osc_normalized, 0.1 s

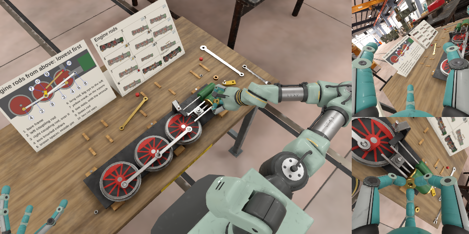R 413 -408 145, 64 3 -77, 24 -96 16, 20, tips 0 -19 132, 16 9 132, -15 8 132. L 459 306 316, 68 -73 -7, -74 -68 -2, 142, tips 0 82 147, 71 -41 147, -71 -41 147. Base. Camera 38 170 1071, 39 -37 -84, -69 -73 0

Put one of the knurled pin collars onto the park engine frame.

[0.013, 0.118, -0.005, -0.108, 0.144, 0.200, 0.93, 0.000, 0.000, 0.000, -0.001, 0.001, -0.006, 0.000, 0.000, 0.000, 0.000, 0.000, 0.000, 0.000, 0.000, 0.000, -1.00, 0.000, 0.000, 0.000, 0.000, 0.000, 0.000, 0.000, 0.000, 0.000, 0.000, 0.000, 0.000]
